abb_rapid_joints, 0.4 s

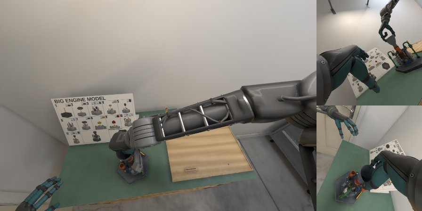R joints 117 17 -117 113 88 -30 32, 403 107 229, 0 0 -100, 36 93 0, 36, tips 15 12 125, 15 83 125, 7 44 71, -10 40 63. L joints 93 131 -137 126 12 40 38, 299 376 149, 64 -42 -64, -55 34 -76, 96, tips 15 12 123, 21 -106 124, 4 -106 125, -13 -107 122. Torso joints 504. Base. Camera 235 -9 722, 62 -8 -78, -12 -99 0
T_ROB_R: MoveAbsJ [116.6,16.5,-116.6,113.2,87.5,-30.4,32.2], vmax, fine, tool0;
T_ROB_R: g_MoveTo 36.2;
T_ROB_R: Set_thumb [15.2,12.1,124.7];
T_ROB_R: Set_index [15.1,82.8,125.3];
T_ROB_R: Set_middle [6.5,43.7,71.4];
T_ROB_R: Set_ring [-10.0,40.1,63.4];
T_ROB_L: MoveAbsJ [92.7,131.4,-137.4,125.6,11.8,40.4,37.5], vmax, fine, tool0;
T_ROB_L: g_MoveTo 96.0;
T_ROB_L: Set_thumb [15.1,12.0,123.1];
T_ROB_L: Set_index [21.1,-105.7,124.2];
T_ROB_L: Set_middle [4.0,-106.2,125.3];
T_ROB_L: Set_ring [-12.5,-106.9,121.5];
Set_torso [503.9];
Set_base [0.0,0.0,0.0];

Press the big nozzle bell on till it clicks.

T_ROB_R: MoveAbsJ [117.6,16.3,-117.0,113.2,88.6,-29.9,31.9], vmax, fine, tool0;
T_ROB_R: g_MoveTo 20.9;
T_ROB_R: Set_thumb [16.2,27.0,122.6];
T_ROB_R: Set_index [16.2,67.9,124.3];
T_ROB_R: Set_middle [6.5,43.8,66.4];
T_ROB_R: Set_ring [-10.0,40.2,59.8];
T_ROB_L: MoveAbsJ [92.6,131.4,-137.2,125.7,11.8,40.3,37.6], vmax, fine, tool0;
Set_base [-0.2,0.0,0.0];
